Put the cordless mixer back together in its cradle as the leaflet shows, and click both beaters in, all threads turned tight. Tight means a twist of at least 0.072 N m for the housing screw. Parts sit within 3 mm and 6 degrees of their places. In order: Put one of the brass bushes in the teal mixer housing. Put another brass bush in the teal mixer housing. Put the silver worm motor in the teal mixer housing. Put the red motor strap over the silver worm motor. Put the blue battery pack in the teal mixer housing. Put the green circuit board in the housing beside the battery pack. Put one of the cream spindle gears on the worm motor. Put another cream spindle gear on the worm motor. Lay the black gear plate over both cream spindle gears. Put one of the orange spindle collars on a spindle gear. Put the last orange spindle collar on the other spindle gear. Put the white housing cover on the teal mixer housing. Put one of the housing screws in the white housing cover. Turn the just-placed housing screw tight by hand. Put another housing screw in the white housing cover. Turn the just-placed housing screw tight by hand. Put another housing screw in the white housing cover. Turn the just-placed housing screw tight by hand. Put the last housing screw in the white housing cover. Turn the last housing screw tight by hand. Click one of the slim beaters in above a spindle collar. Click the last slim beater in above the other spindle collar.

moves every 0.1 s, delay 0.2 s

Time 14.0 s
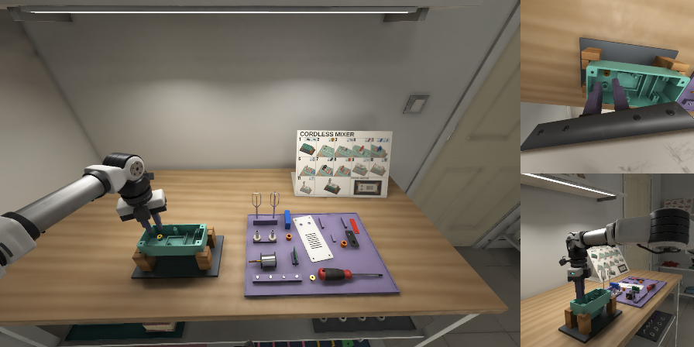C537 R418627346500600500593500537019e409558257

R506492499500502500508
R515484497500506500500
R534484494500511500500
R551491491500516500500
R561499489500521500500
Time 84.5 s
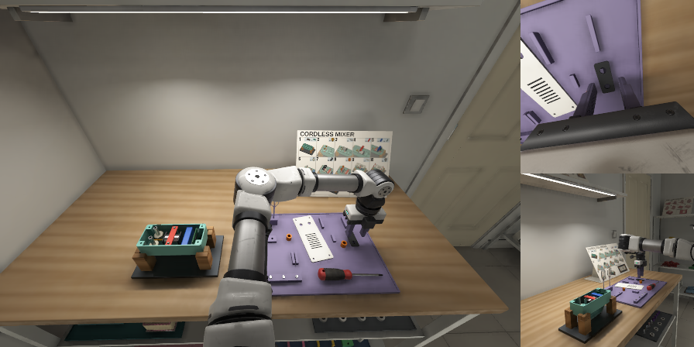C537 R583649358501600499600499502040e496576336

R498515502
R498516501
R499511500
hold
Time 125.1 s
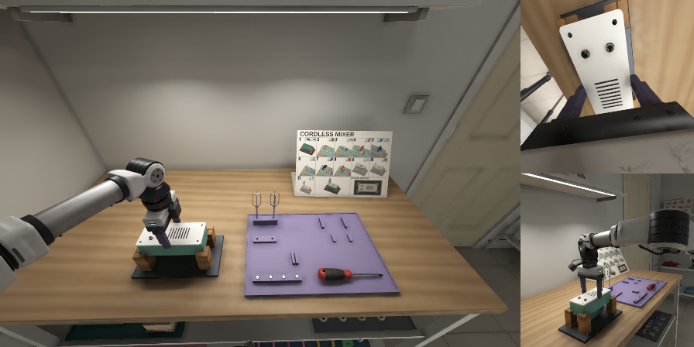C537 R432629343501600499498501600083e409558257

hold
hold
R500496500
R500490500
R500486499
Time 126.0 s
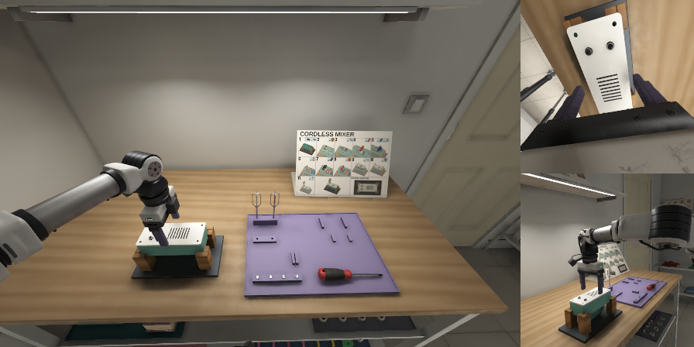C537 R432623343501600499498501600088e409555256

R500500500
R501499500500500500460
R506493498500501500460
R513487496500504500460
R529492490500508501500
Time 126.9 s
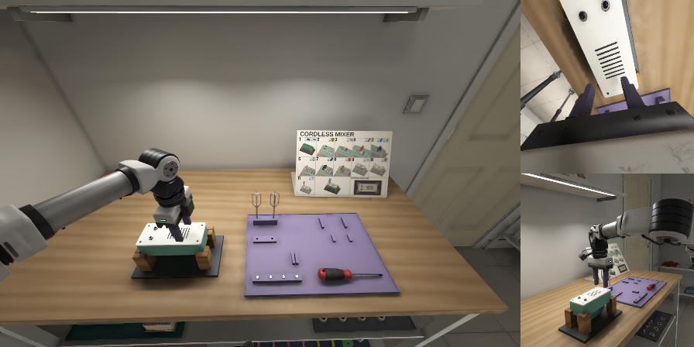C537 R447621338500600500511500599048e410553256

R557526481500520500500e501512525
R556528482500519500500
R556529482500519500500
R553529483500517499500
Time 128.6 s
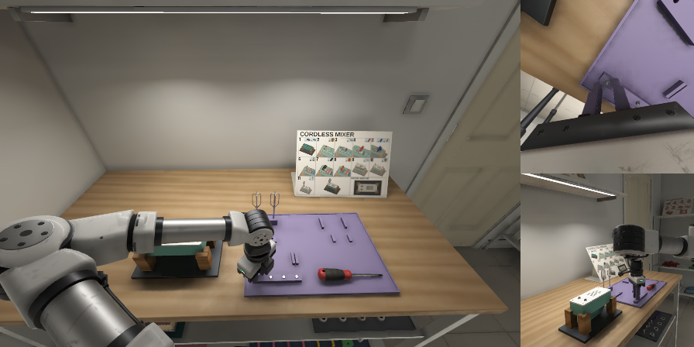C537 R497653322500600499562501578021e418567290

hold
hold
R500500500500500500479
hold
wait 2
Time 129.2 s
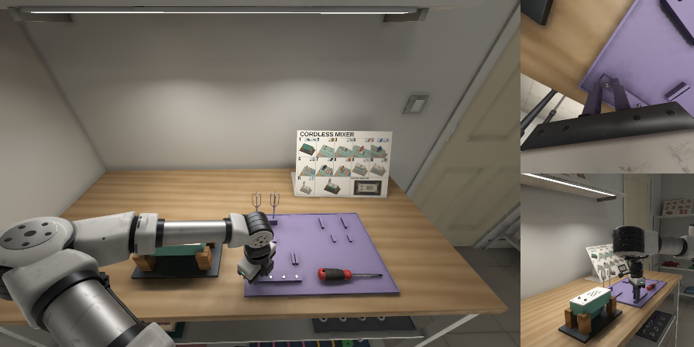C537 R497654322500600499562500578021e418567290

hold
hold
hold
hold
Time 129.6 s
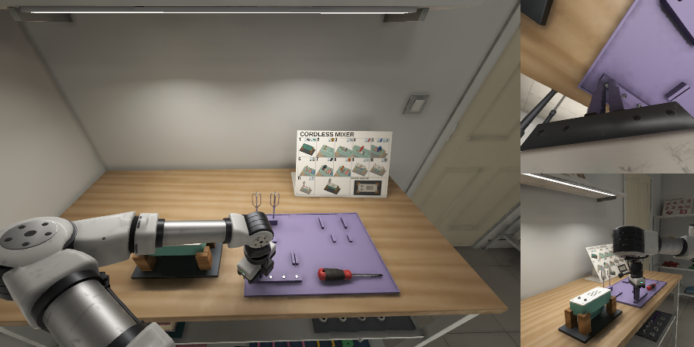C537 R497654322500600499562500578008e418567290

R498490501
R494478502500498500500
R480469506500491500500
R465464511500484500500
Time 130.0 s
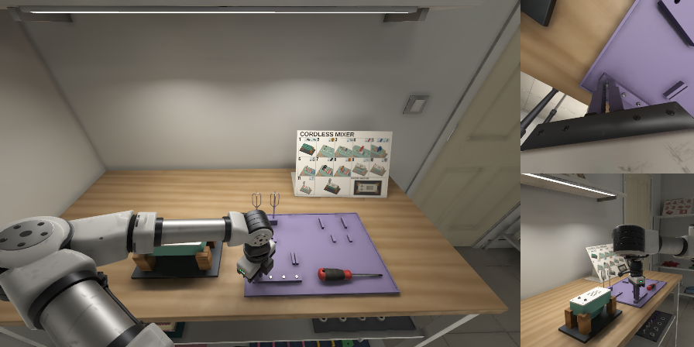C537 R496650322500600499561500579008e417564288

R453463515500477500500
R447464517500473500500e489484455
R444466518499471500500e492488460
R444468518499473500500
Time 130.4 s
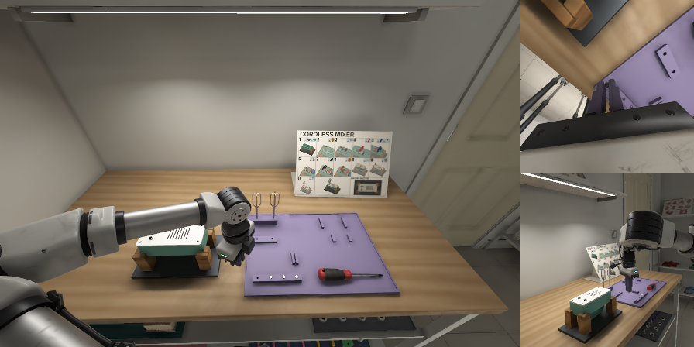C537 R478634328501600500534500594008e412556270

R450475516500478500500
R459483514500484500500
R472494510500490500500
R484502505500495501500
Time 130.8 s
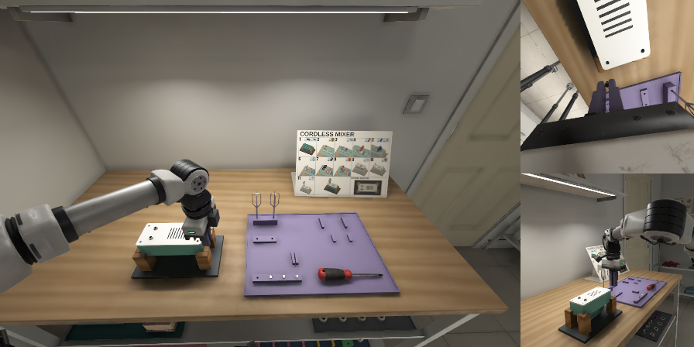C537 R459624334501600499504501600008e411552260

R493504502
hold
hold
hold
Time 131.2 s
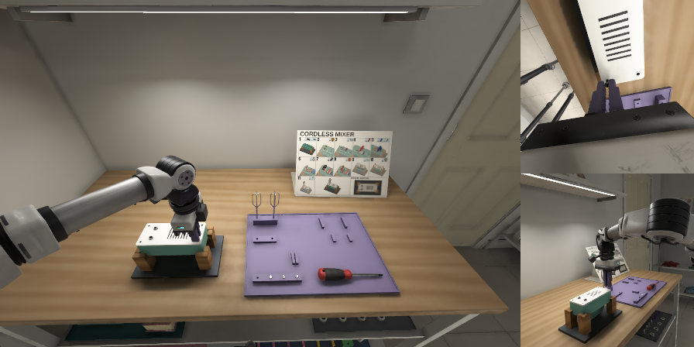C537 R453624336501600499497501600008e411552258

R500501500
R500503500
R500504500500500501500
R500504500
R500504500
R501504500
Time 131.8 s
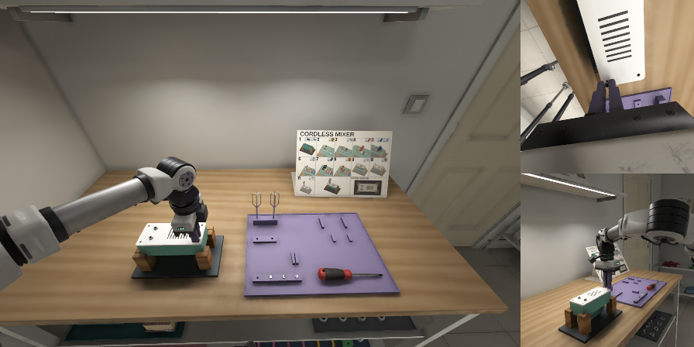C537 R453625336500600499497501600008e411552258

R501504500
R500504500
hold
R500502500
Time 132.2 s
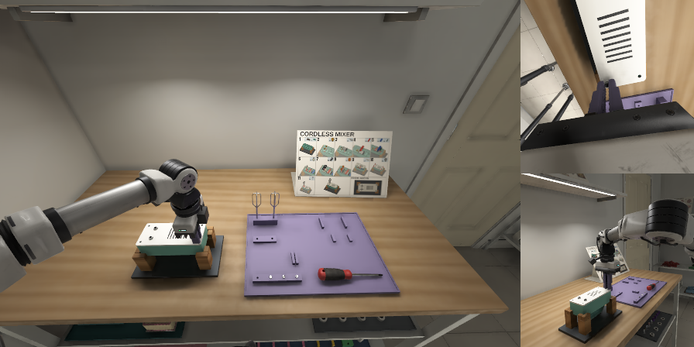C537 R453627336500600499497501600008e411553259

hold
hold
R500502500500524500500
R500502500500548500500
R500502500499558499500
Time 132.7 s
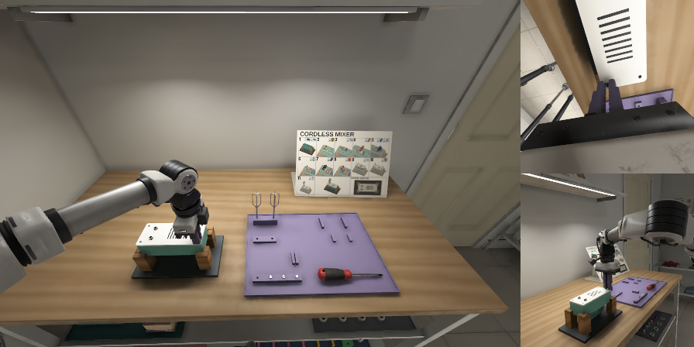C537 R453627336500600499510501600008e410554259

R500502500499559499500
R500502500500560500500e495518499
R499501500500560500500
R499501500500559500500
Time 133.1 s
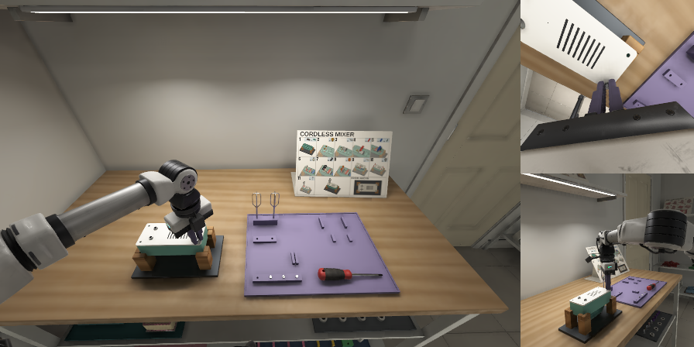C537 R453627336500600499574501567008e409558259

R500501500500559499500
R500501500499560499500
R500501500499560500500
R500501500500560500500
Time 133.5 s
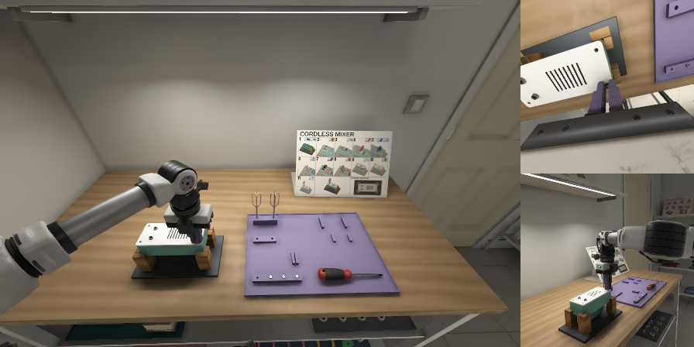C537 R453627336500600500599500487008e408564259

R500501500500559499500
R500501500500559499500
R500501500500560500500
R500501500500560500500
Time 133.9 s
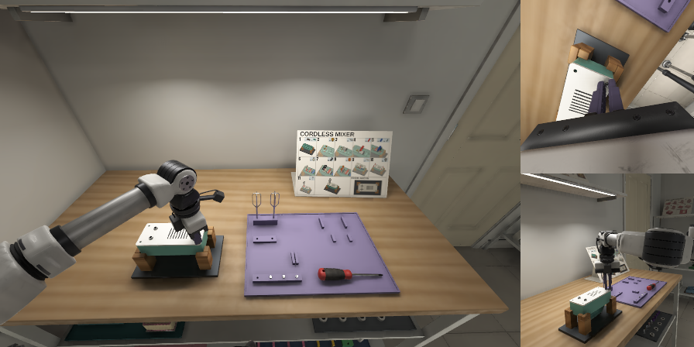C537 R453627336500600499545499411007e407569259

R500501500500560500500e499514502
R500501500500559500500
R500501500500559500500
R500501499500559500500
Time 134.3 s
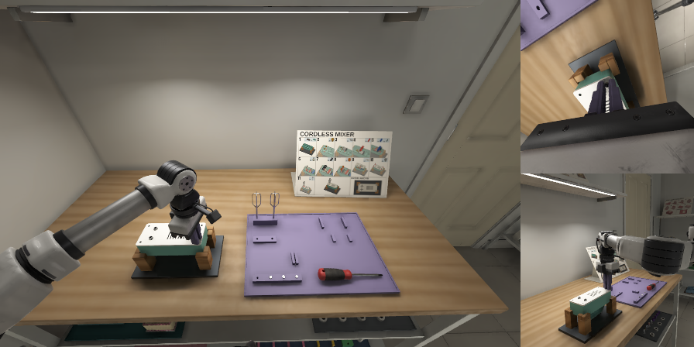C537 R453627336500600500471500404008e406573259

R500501499500560500500
R500501500499560500500
R500501500499559500500
R499501500500559499500
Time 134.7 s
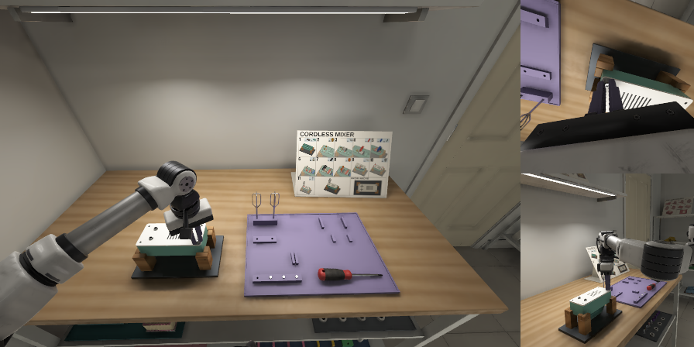C537 R453627336500600500408500460007e406576260

R499501500500555499500
R499501500500535500500
R499501500500514500500
hold
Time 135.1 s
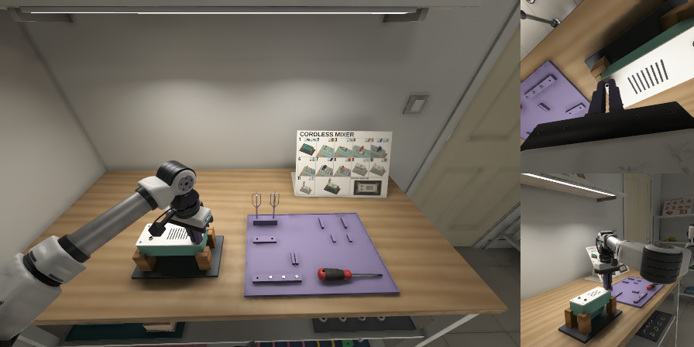C537 R453627336501600499409501541007e406579260

hold
R499501500500499500510
R499501500500499500506
hold
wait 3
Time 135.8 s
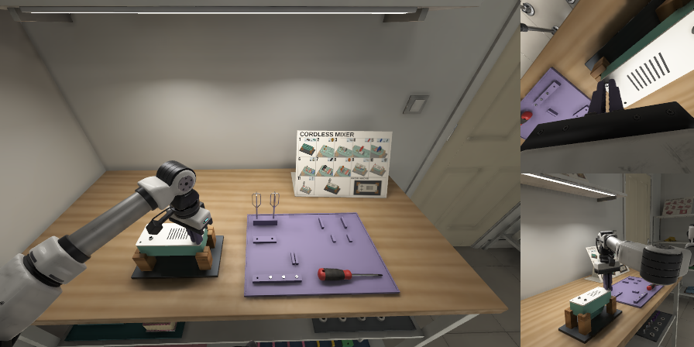C537 R453627336501600499410501543008e406579260

R500500500500495500500
R500499500500475501500e500501501
R500500500500453501500
R500501500500441500500
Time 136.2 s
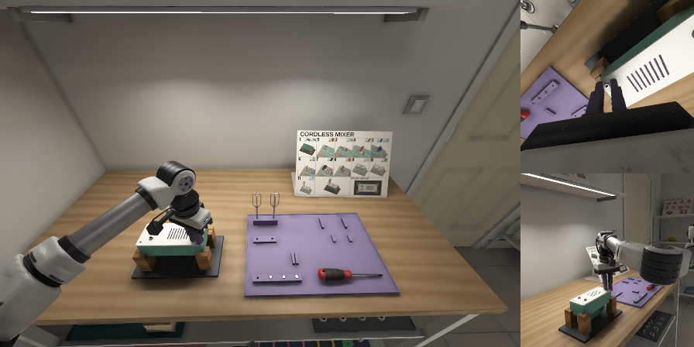C537 R453628336501600499404501529014e406579260

R500500500500439500500
R500499500500438500500
R500499500500438500500
R500500500500439500500
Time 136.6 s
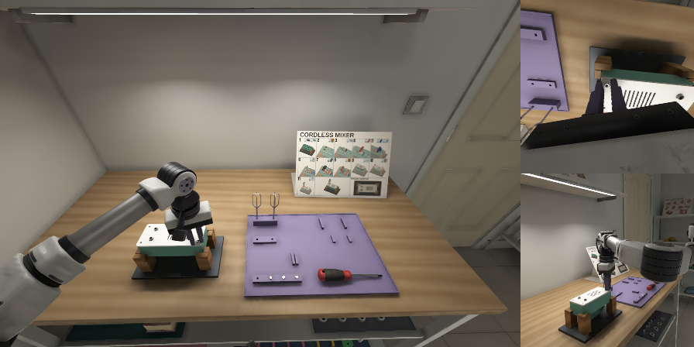C537 R453628336500600499416500445014e406577260

R500500500500439500500
R500500500500439500500
R501500500500439500500
R501500500500438500500
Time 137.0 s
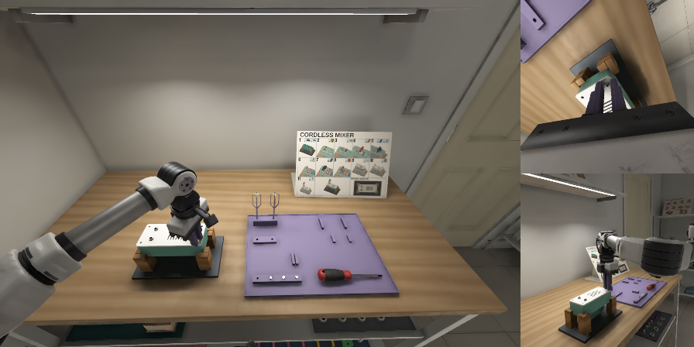C537 R453628336500600499480500402014e406575259

R500500500500438500500
R500500500500439500500
R500500500500439500500
R500500500500439500500
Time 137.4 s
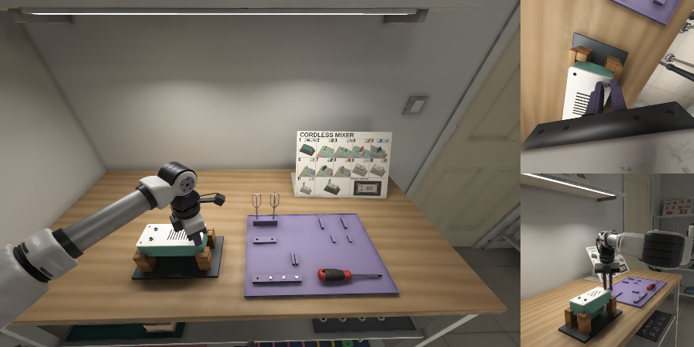C537 R453628336500600499564499423014e407570259

R500500500500438500500
R500500500500438500500
R500500500500439500500
R500499500500439500500e503490499
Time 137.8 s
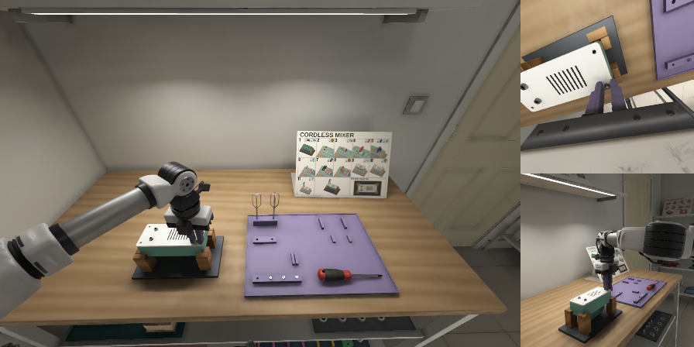C537 R453628336501600499599499514014e408564259

R500500500500439500500
R500500500500439500500
R500499500500439500500
R500500500500438500500
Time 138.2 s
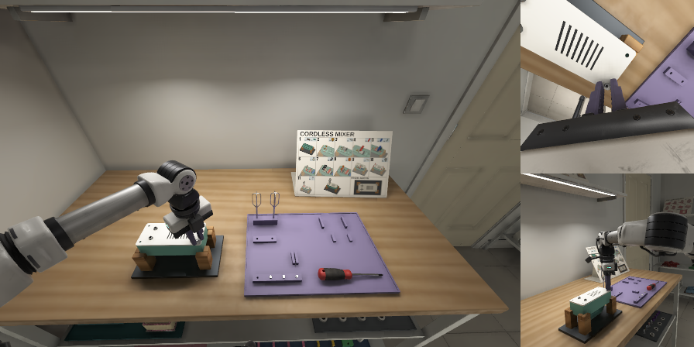C537 R453627336501600499561500579014e409560258

R500500500500438500500e505485500
R500500500500439500500
R501500500500443500500
R500500500500464500500
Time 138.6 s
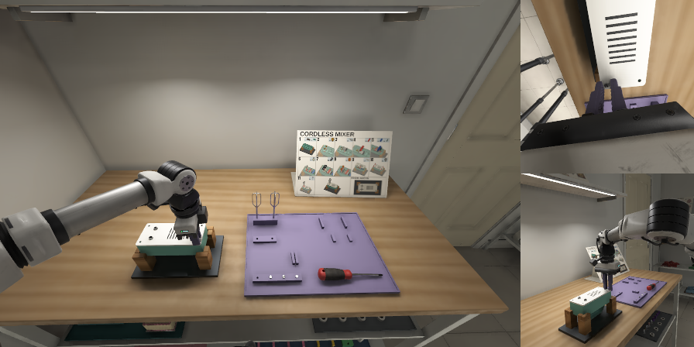C537 R453627336501600500476500597014e411553258

R500500500500486500500
hold
hold
R500500500500501500487
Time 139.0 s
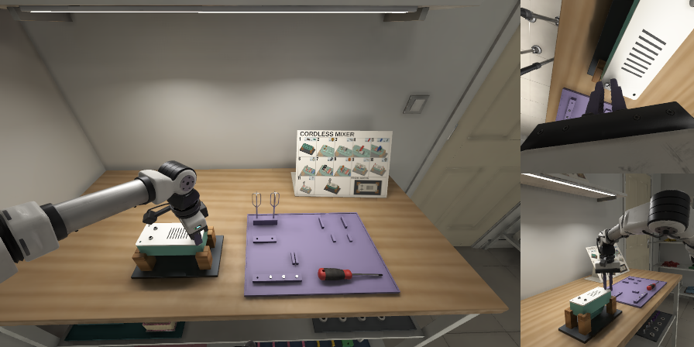C537 R453627336501600500437500577014e412548258

hold
R500500499
hold
hold
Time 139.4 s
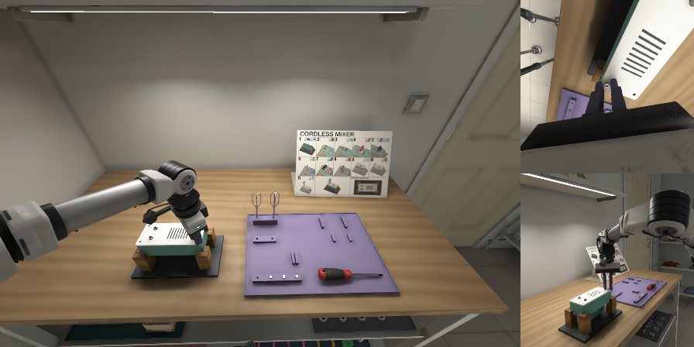C537 R453627336501600500437500578014e412548258

R500500500
hold
hold
R500500500500504500500
R500500500500524500500
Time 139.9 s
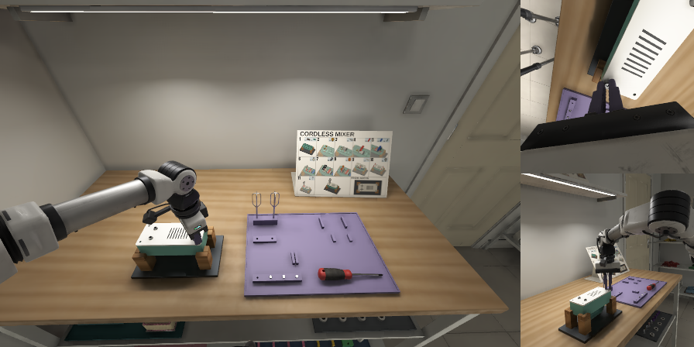C537 R453627336501600500437500578007e412548258

R500500500500547500500e494517500
R500500500500559500500
R500500500500561500500
R500500500500561500500
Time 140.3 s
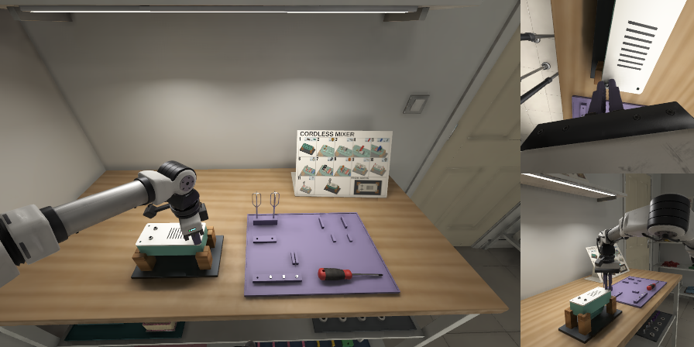C537 R453627336501600500467500594007e411551258

R500500500500561500500
R500500500500561500500
R500500500500561500500
R500500500501561500500
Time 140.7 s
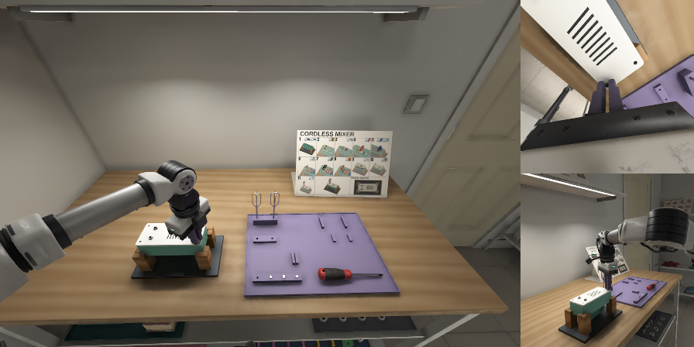C537 R453627336501600499562500578007e409559258

R500500500501561500500
R500500500500561500500e497515501
R500500500500561500500
R500500501500561500500
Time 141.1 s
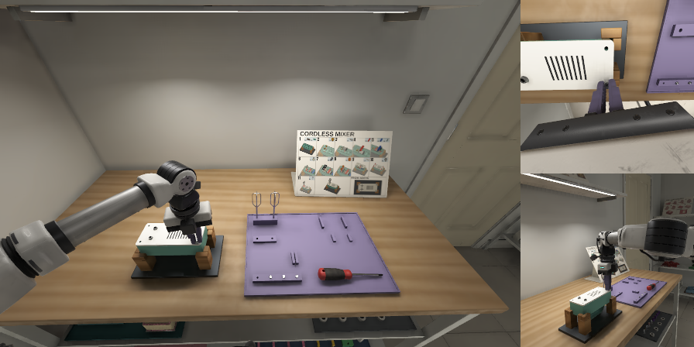C537 R453627336501600500599499512007e408563258

R500500500500561500500
R500500500500561500500
R500500500500561500500
R500500500500561500500
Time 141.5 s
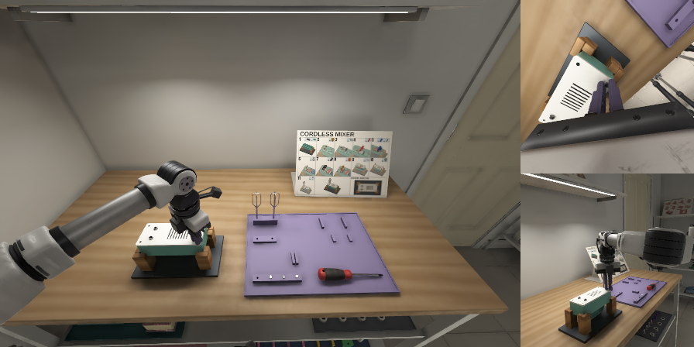C537 R453627336500600500572499430007e407569259

R500500500500562500500
R500500500500562500500
R501500500500561500500e499511501
R501500500500561500500
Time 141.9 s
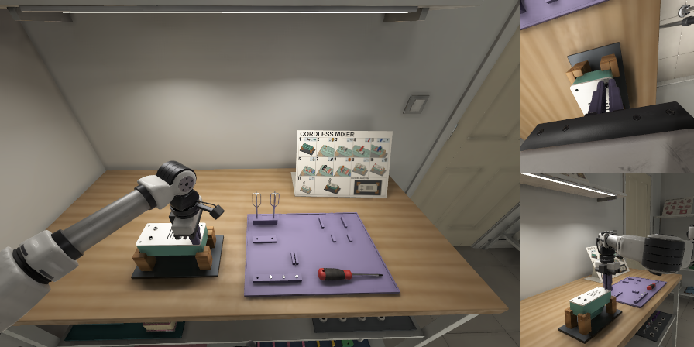C537 R453627336501600500490500400007e406572259

R500500500500561500500
R500500500500561500500
R500500500500561500500
R500500500500561500500
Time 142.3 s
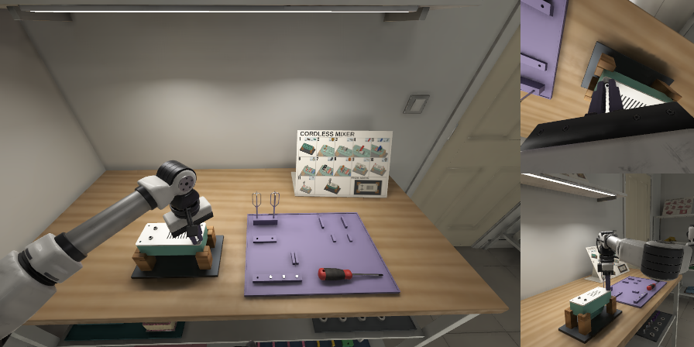C537 R453627336501600500416500445007e406576260

R500500500500557500500
R500500500500537500500
hold
R500500500500502500500
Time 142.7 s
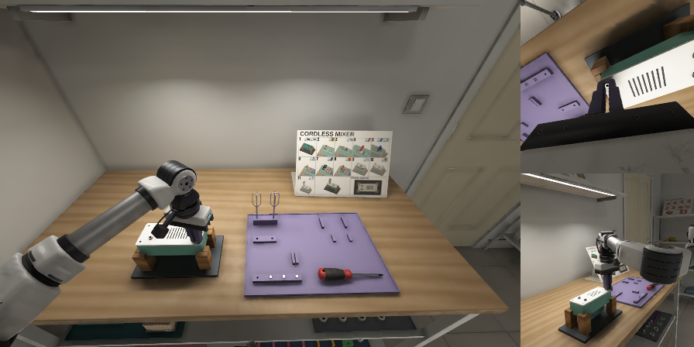C537 R453627336501600500407501536007e406579260

hold
R500500500500500500510
R500500500500500500506
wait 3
R500500500
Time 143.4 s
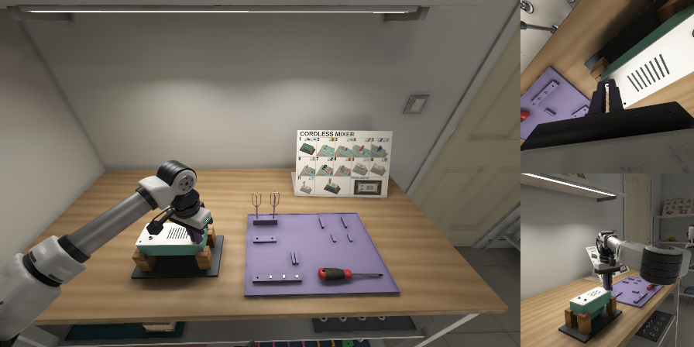C537 R453627336501600500409501541007e406579260

R500500500500496500500
R500500500500475500500
R500500500500452500500e500499500
R500500500500441500500
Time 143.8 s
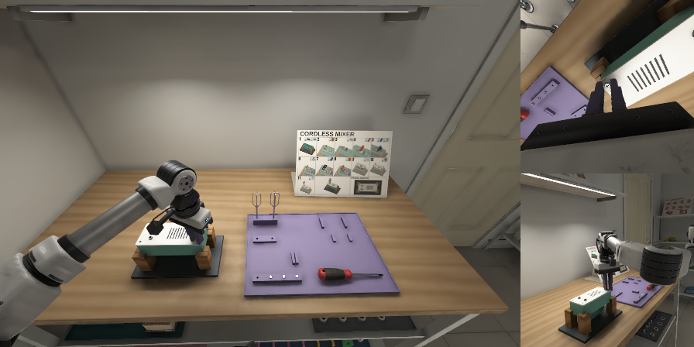C537 R453627336501600500408501539013e406579260

R500500500500439500500
R500500500500439500500
R500500500500439500500
R500500500500439500500
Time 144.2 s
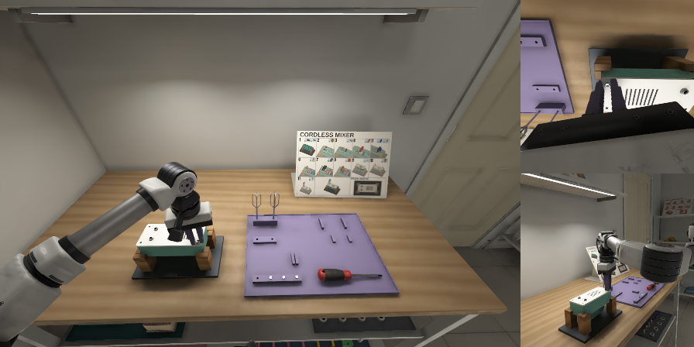C537 R453628336500600500412500453013e406577260

R500500500500438500500
R500500500500438499500
R500500500500439499500
R500500500500439500500
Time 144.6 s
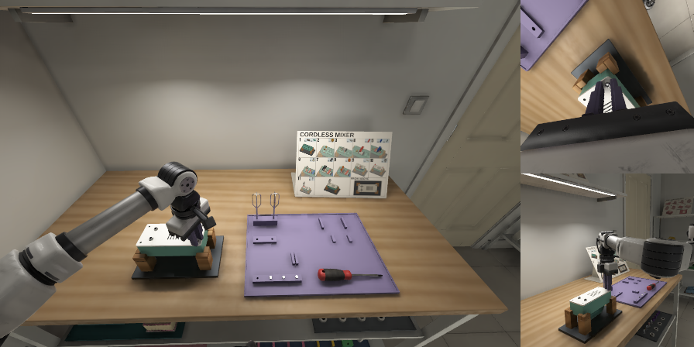C537 R453628336500600500471500404013e406574260

R500500500500439500500
R500500500500439500500
R500500500500438500500
R500500500500438500500e501492498
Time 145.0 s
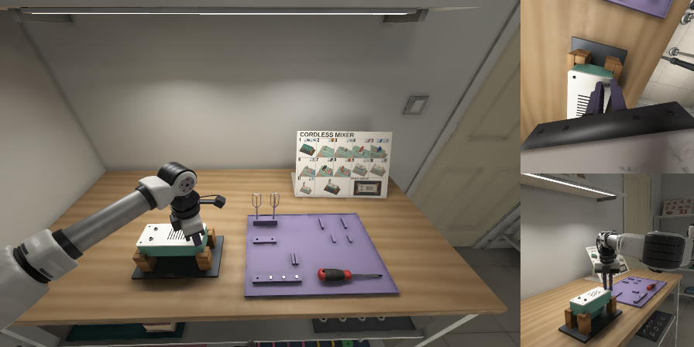C537 R453628336501600500565499424013e407569259

R500500500500439500500
R500500500500439500500
R500500500500439500500
R500500500500438500500
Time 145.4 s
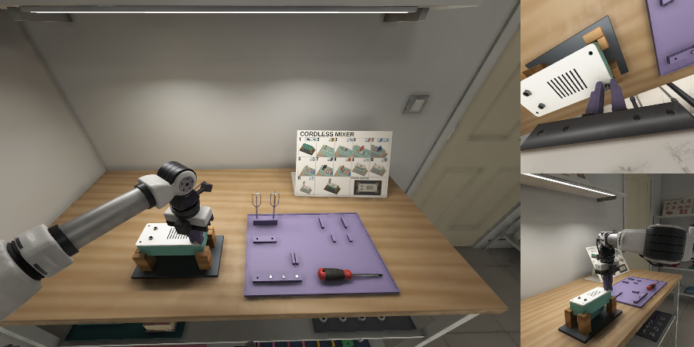C537 R453627336501600500600499504013e408564258

R500500500500438500500
R500500500500439500500e502489499
R500500499500439500500
R500500500500439500500
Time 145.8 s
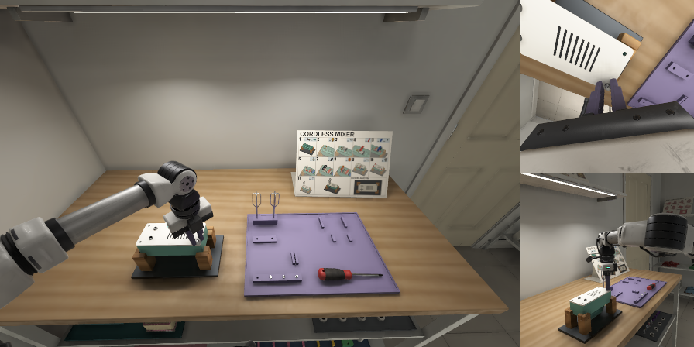C537 R453627336500600500568500574013e409560258

R500500500500439500500
R500500500500438499500
R500500500500442500500
R500500500500464500500
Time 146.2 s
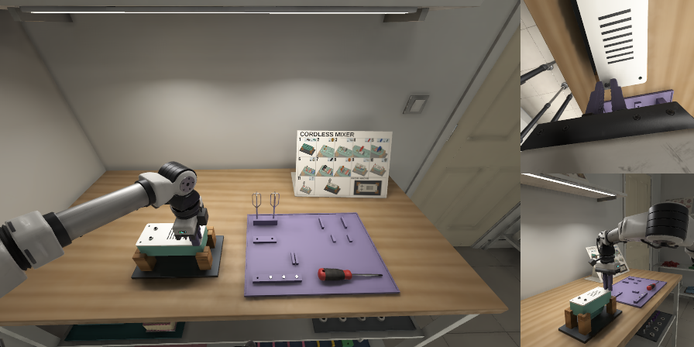C537 R453628336501600500474501597013e411552258

R500500500500487500500
hold
R500500500500500500500
R500500500
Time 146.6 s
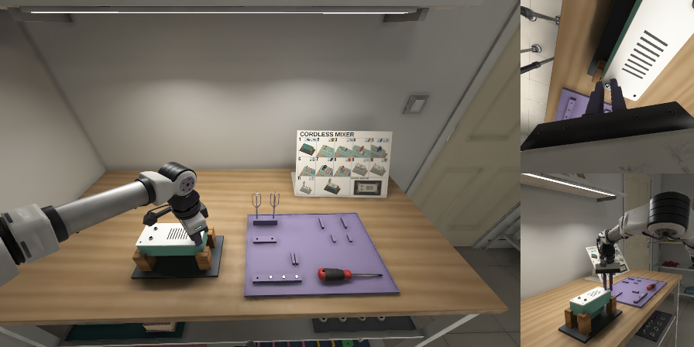C537 R453628336501600500435501576013e412549258

R500500500500500500487
hold
R500499500
hold
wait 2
